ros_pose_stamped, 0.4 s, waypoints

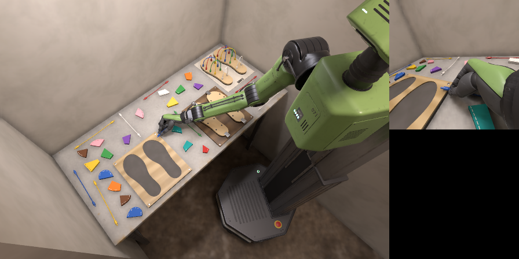R 538 -330 20, 63 38 -68, 62 -77 14, 0, tips 15 38 126, 17 53 126, 7 44 72, -10 41 63. Base. Camera 515 288 1105, -12 -48 -87, -97 22 1
pose: {position: {x: 0.5383, y: -0.3304, z: 0.0201}, orientation: {x: -0.853, y: -0.330, z: -0.397, w: 0.070}}
gripper: {position: 0.0000}
thumb: {thumb_x: 0.0153, thumb_y: 0.0382, thumb_z: 0.1256}
index: {index_x: 0.0167, index_y: 0.0530, index_z: 0.1261}
middle: {middle_x: 0.0065, middle_y: 0.0436, middle_z: 0.0718}
ring: {ring_x: -0.0098, ring_y: 0.0407, ring_z: 0.0630}
base: {forward: 0.0000, left: 0.0000, turn_left: 0.000}

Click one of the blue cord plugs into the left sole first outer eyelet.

pose: {position: {x: 0.5385, y: -0.3303, z: 0.0201}, orientation: {x: -0.853, y: -0.331, z: -0.397, w: 0.070}}
thumb: {thumb_x: 0.0153, thumb_y: 0.0483, thumb_z: 0.1224}
index: {index_x: 0.0177, index_y: 0.0443, index_z: 0.1235}
middle: {middle_x: 0.0065, middle_y: 0.0437, middle_z: 0.0679}
ring: {ring_x: -0.0098, ring_y: 0.0412, ring_z: 0.0600}
base: {forward: 0.0000, left: 0.0000, turn_left: 0.001}
